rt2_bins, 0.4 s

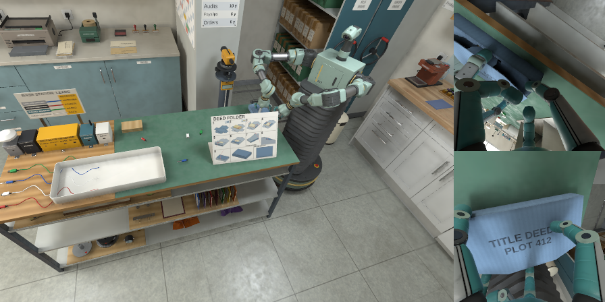R 414 -266 44, -15 -17 -97, -88 -42 21, 130, tips 0 -99 137, 39 25 146, -63 38 145. L 397 -150 43, 27 -43 -86, -47 73 -51, 10, tips 0 0 146, 17 -10 108, -16 -10 108. Base. Camera 1660 519 1162, -51 -43 -74, -72 69 10

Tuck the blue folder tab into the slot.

0 128 128 128 128 128 128 50 128 128 128 127 126 128 132 124 130 128 128 128 128 128 128 221 128 128 128 128 128 128 128 128 128 128 128 128
